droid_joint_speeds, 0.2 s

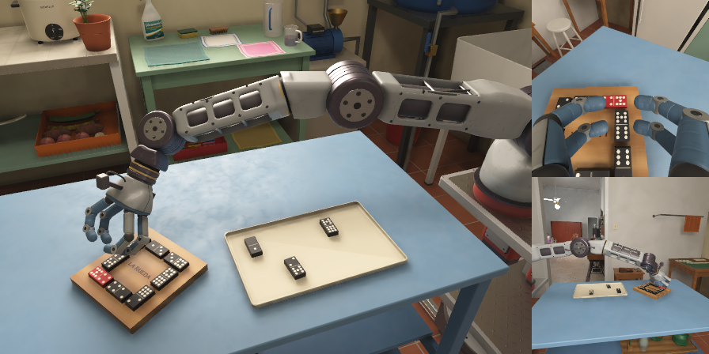R joints 14 74 33 45 49 19, 1213 -94 66, 60 40 -69, 55 -83 -1, 34, tips 18 -25 131, 18 25 131, -18 25 130, -18 -25 131. Torso joints 367. Base. Camera 1101 560 644, -26 -78 -57, -95 32 -1

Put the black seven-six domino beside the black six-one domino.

[0.01, -0.48, 0.51, 0.02, -0.02, -0.04, 0.70, 0.000, -0.004, 0.000, 0.000, 0.005, 0.001, 0.000, 0.005, 0.000, 0.000, -0.006, 0.000, 0.000, 0.000, 0.000, 0.00]
